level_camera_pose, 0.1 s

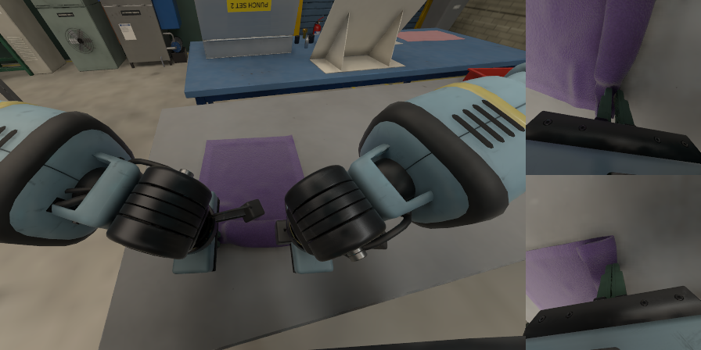R 63 361 154, -1 96 28, 6 28 -96, 0. L -96 361 154, -1 96 28, 4 28 -96, 8. Base. Head -3 48. Camera 380, 0 74 67, 100 0 0
R516590288499596528506528404000 L476590288499596528504528404008 B500500500 E500500

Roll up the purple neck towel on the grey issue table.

R516591289499596528506528404000 L476591288499596528504528404005
